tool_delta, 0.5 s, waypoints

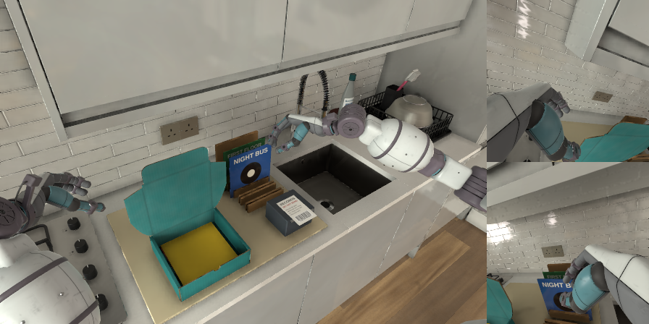R 124 605 899, -68 69 -23, -48 -18 86, 20, tips 21 38 153, 30 78 155, 6 78 154. L -362 538 565, 57 64 51, 66 1 -75, 70, tips 21 -13 154, 30 -103 155, 6 -104 155. Camera 837, 1 60 80, 100 -2 0

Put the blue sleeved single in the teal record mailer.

R484561507499501500501t500500500i500500500m500500500 L499500500t500500500i500499500m500500500
